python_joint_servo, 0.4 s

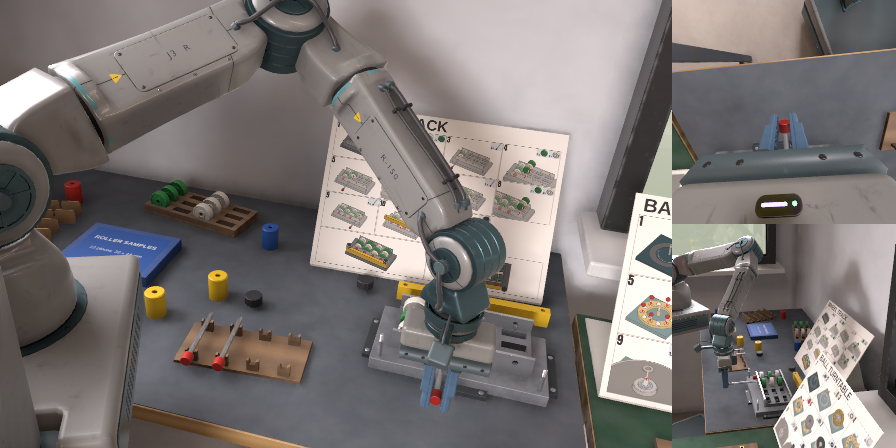R joints 54 70 -56 104 76 54 57, 26 -498 56, 0 0 -100, 42 91 0, 14. Torso joints 600. Base. Camera -526 -219 648, 85 -20 -50, -19 -98 7
arm.servo_j([0.942, 1.226, -0.982, 1.822, 1.326, 0.941, 0.999])
arm.gripper.move(0.014)
torso.move(0.600)
base.move(0.000, 0.000, 0.000)

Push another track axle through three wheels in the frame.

arm.servo_j([0.937, 1.247, -0.961, 1.799, 1.339, 0.928, 1.021])
arm.gripper.move(0.007)
